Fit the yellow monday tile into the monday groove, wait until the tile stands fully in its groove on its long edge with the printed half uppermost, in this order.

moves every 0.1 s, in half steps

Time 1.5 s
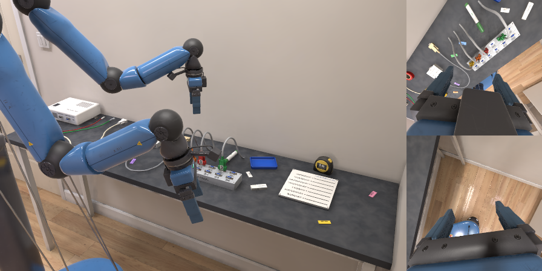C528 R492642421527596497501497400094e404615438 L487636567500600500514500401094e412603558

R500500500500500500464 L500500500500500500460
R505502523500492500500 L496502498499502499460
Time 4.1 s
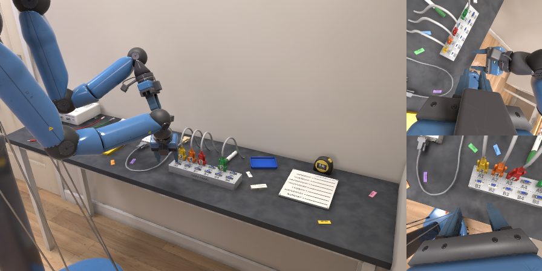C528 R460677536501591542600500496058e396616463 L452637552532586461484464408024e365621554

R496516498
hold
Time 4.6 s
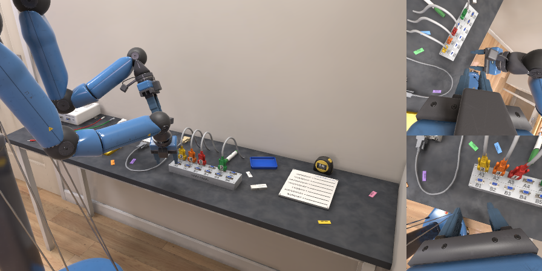C528 R460678536501591542600500496058e396616463 L452637552532586461484464408024e364621554

B503498500
B505496500
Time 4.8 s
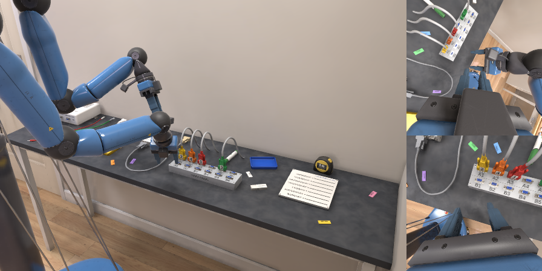C528 R460678536501591542600500496058e397616463 L453637552532586461484464408024e365621554

B508495500
B512493500
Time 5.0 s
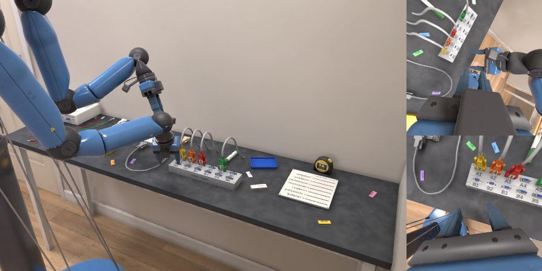C528 R463678535502591542600500496058e398616462 L455637550532586461484464408024e367621553

B514491500
B516489500
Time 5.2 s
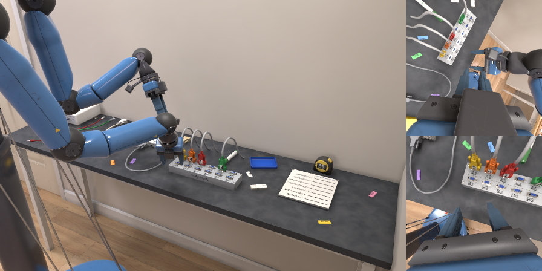C528 R466678533501591542600500496058e402616460 L459637549532586461484464408024e370621551

B519488500
B522487500
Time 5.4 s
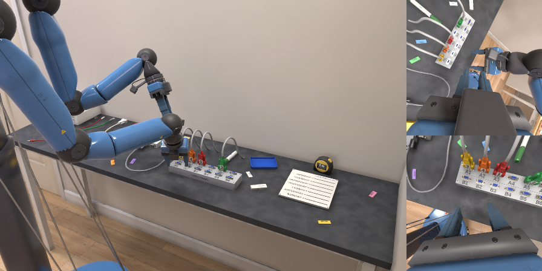C528 R471678531501591542600500496058e406616458 L464637547532586461484464408024e375621549

B524485500
B526484500
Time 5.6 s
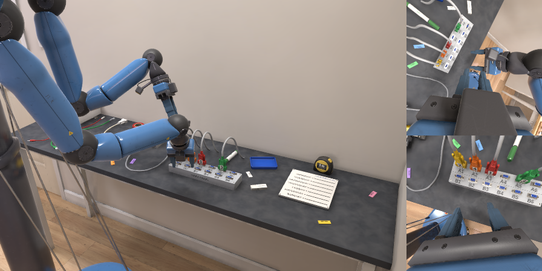C528 R477678528501591542600500496058e412616456 L470637544532586461484464408024e380621547

B528482500
B530481500
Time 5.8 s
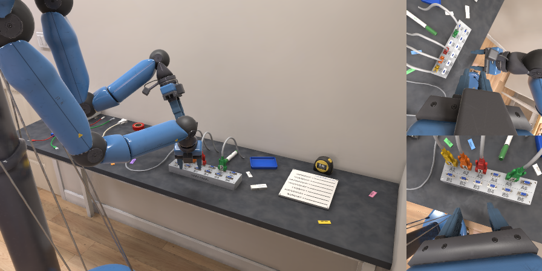C528 R484678525501591542600500496058e419616453 L477637541532586461484464408024e387621544

B531480500
B533479500
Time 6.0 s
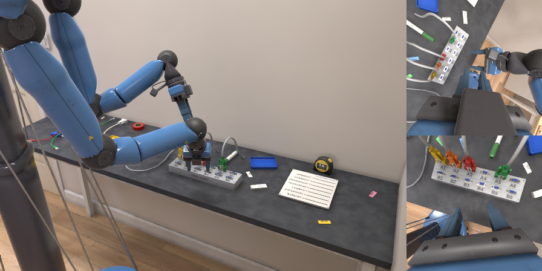C528 R492678522501591542600500496058e426616449 L485637537532586461484464408024e395621540

B535478500
B536478500
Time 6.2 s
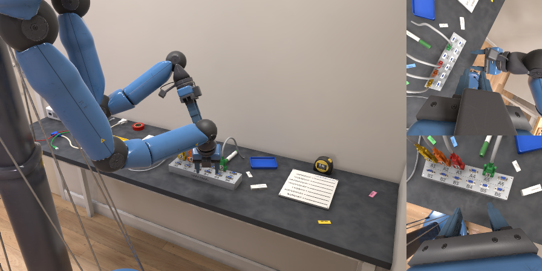C528 R500678518501591542600500496058e435616446 L493637533532586461484464408024e403621536

B536477500
B537476500
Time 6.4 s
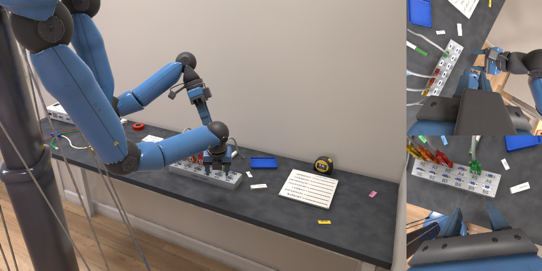C528 R509678514501591542600500496058e443616442 L502637530532586461484464408024e412621533

B539476500
B539476500
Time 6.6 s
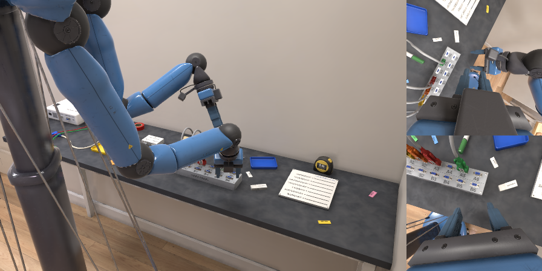C528 R519678510501591542600500496058e453616438 L511637525532586461484464408024e421621528

B539475500
B539475500
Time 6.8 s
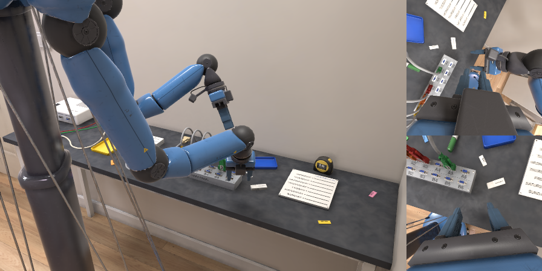C528 R528678505501591542600500496058e462616433 L521637521532586461484464408024e431621524

B539476500
B539476500
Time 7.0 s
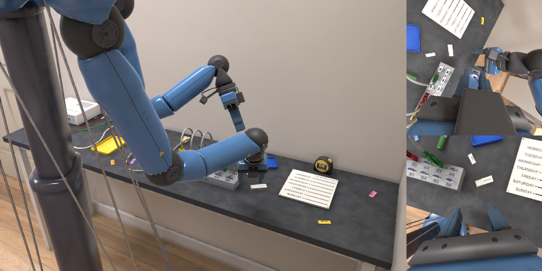C528 R538678501501591542600500496058e472616429 L531637517532586461484464408024e440621520

B538476500
B537476500
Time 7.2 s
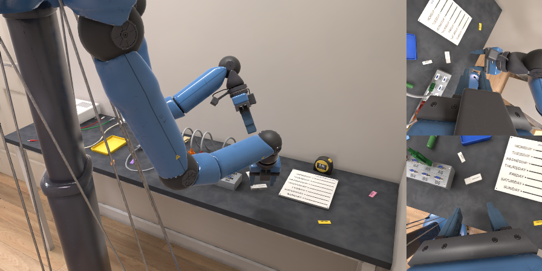C528 R547678497501591542600500496058e481616425 L540637513532586461484464408024e449621516

B536477500
B535478500
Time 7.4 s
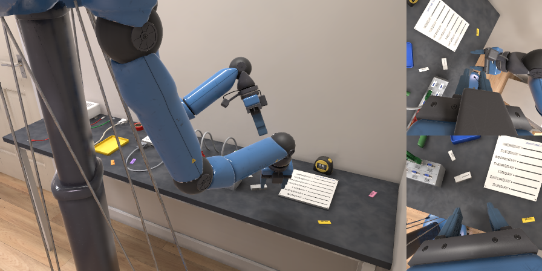C528 R556678493501591542600500496058e490616421 L548637509532586461484464408024e458621512

B534479500
B533479500
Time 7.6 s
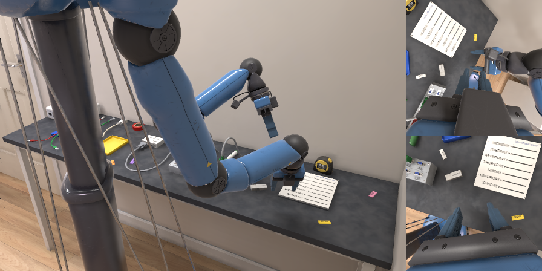C528 R564678490501591542600500496058e498616417 L557637505532586461484464408024e466621508

B531480500
B529482500
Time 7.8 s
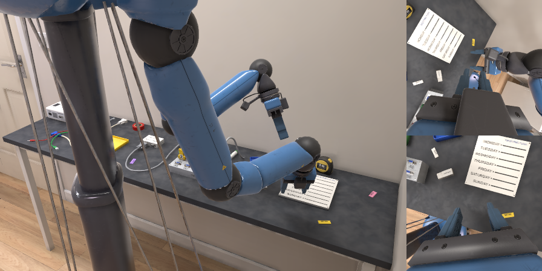C528 R571678486501591542600501496058e506616414 L564637502532586461484464408024e474621505

L497498500 B527483500
R499498501 B525484500
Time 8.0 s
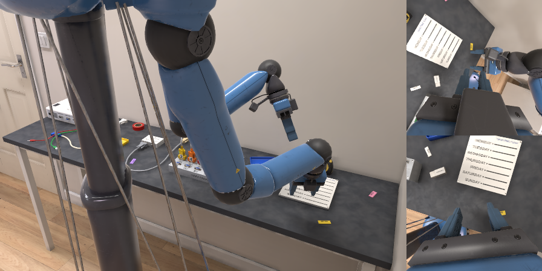C528 R578678483501591542600501496058e512616411 L570637499532586461484464408024e481621502

B522486500
B520488500
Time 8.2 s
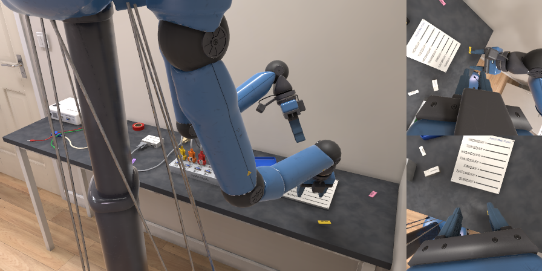C528 R583678481501591542600501496058e518616408 L575637497532586461484464408024e486621499

B518489500
B516490500
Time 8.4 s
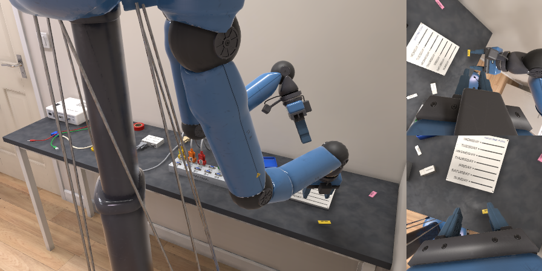C528 R587678479501591542600500496058e522616407 L580637495532586461484464408024e491621497

B513492500
B510494500
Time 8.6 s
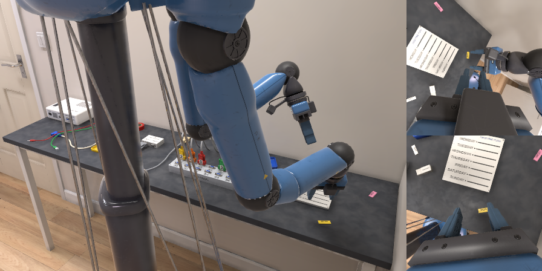C528 R590678478501591542600501496058e526616405 L583637494532586461484464408024e494621496

B507495500
B504497500
